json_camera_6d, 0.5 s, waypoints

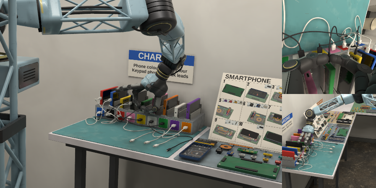R -4 62 1756, -51 77 38, -74 -62 26, 0, tips 0 -13 158, 30 125 157, 0 10 161, -30 125 156. Camera 495, 5 -98 -20
{"arm": {"position": [-0.004, 0.062, 1.756], "rotation": [-0.438, 0.148, -0.887, -0.741, -0.618, 0.263], "gripper": 0.000, "thumb": [0.000, -0.013, 0.158], "index": [0.030, 0.125, 0.157], "middle": [0.000, 0.010, 0.161], "ring": [-0.030, 0.125, 0.156]}}

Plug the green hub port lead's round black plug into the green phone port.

{"arm": {"position": [-0.002, 0.062, 1.760], "rotation": [-0.438, 0.146, -0.887, -0.740, -0.618, 0.263], "gripper": 0.000, "thumb": [0.000, -0.002, 0.151], "index": [0.030, 0.125, 0.157], "middle": [0.000, -0.008, 0.149], "ring": [-0.030, 0.125, 0.157]}}
